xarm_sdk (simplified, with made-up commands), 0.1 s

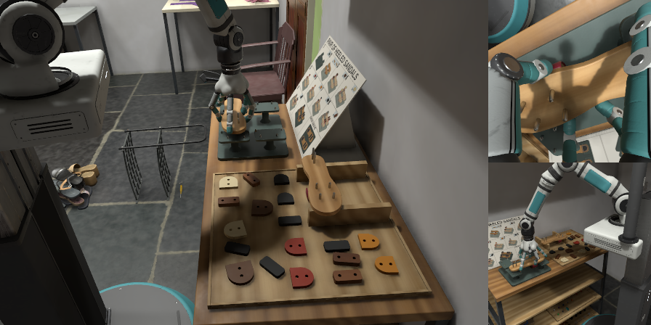R 499 295 894, 0 0 -100, 100 -2 0, 72, tips 0 -45 147, 100 -33 140, 25 34 146, -26 36 147, -99 -33 140. Base. Camera 297 -762 1442, 17 81 -56, 97 -24 -4
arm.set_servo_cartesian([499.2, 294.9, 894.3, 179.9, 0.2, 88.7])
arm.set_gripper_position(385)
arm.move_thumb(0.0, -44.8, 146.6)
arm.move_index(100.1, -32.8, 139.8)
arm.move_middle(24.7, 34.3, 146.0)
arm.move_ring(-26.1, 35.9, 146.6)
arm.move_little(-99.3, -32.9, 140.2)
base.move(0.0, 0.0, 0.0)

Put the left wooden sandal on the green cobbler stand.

arm.set_servo_cartesian([499.2, 295.5, 886.2, 179.9, 0.2, 88.7])
arm.set_gripper_position(304)
arm.move_thumb(0.0, -25.7, 141.2)
arm.move_index(99.6, -32.2, 140.6)
arm.move_middle(19.7, 20.5, 142.0)
arm.move_ring(-22.8, 18.1, 141.6)
arm.move_little(-96.6, -31.4, 142.0)
base.move(-0.2, 0.1, 0.0)
